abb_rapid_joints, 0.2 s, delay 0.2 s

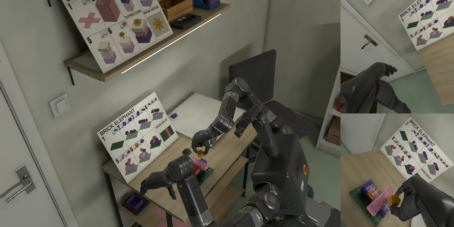R joints 152 12 -86 107 92 -92 93, 466 50 912, -1 -1 -100, 100 5 -1, 15, tips 15 25 124, 15 66 125, 7 45 63, -10 43 56, -22 42 51. L joints 147 69 -69 93 90 -108 24, 500 412 1015, 0 0 -100, -100 0 0, 96, tips 15 12 123, 21 -106 124, 4 -106 125, -13 -107 122, -28 -104 102. Torso joints 54. Base. Camera 77 1090 2001, 36 -71 -61, -91 -41 -7
T_ROB_R: MoveAbsJ [151.8,12.3,-85.7,107.1,92.4,-92.5,92.6], vmax, fine, tool0;
T_ROB_R: g_MoveTo 15.0;
T_ROB_R: Set_thumb [15.1,25.5,123.9];
T_ROB_R: Set_index [14.9,65.8,124.8];
T_ROB_R: Set_middle [6.5,45.2,62.8];
T_ROB_R: Set_ring [-10.0,43.0,55.6];
T_ROB_R: Set_little [-21.8,41.8,50.5];
T_ROB_L: MoveAbsJ [147.4,69.0,-69.2,93.1,89.6,-107.9,23.7], vmax, fine, tool0;
T_ROB_L: g_MoveTo 96.0;
T_ROB_L: Set_thumb [15.0,12.0,123.1];
T_ROB_L: Set_index [21.1,-105.7,124.2];
T_ROB_L: Set_middle [4.0,-106.2,125.3];
T_ROB_L: Set_ring [-12.6,-106.9,121.5];
T_ROB_L: Set_little [-28.1,-104.4,102.2];
Set_torso [53.5];
Set_base [0.0,0.0,0.0];

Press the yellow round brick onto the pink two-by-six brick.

T_ROB_R: MoveAbsJ [150.9,7.3,-87.3,104.6,90.9,-92.2,97.2], vmax, fine, tool0;
T_ROB_R: g_MoveTo 0.0;
T_ROB_R: Set_thumb [17.6,49.8,116.1];
T_ROB_R: Set_index [18.9,42.7,116.7];
T_ROB_R: Set_middle [6.5,44.6,62.7];
T_ROB_R: Set_ring [-10.2,43.3,55.4];
T_ROB_R: Set_little [-21.1,41.0,51.1];
T_ROB_L: MoveAbsJ [147.5,68.9,-69.1,93.1,89.6,-107.9,23.8], vmax, fine, tool0;
Set_base [-0.2,0.1,0.0];
